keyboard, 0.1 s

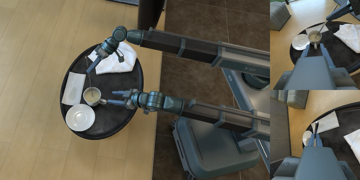R -128 937 552, -59 69 -43, 31 68 66, 6. L -9 923 406, -71 63 31, 40 0 92, 36. Camera 1745, 9 90 43, 99 -10 0

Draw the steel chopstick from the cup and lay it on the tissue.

R> r3 w8 k3 e1 l1 x6
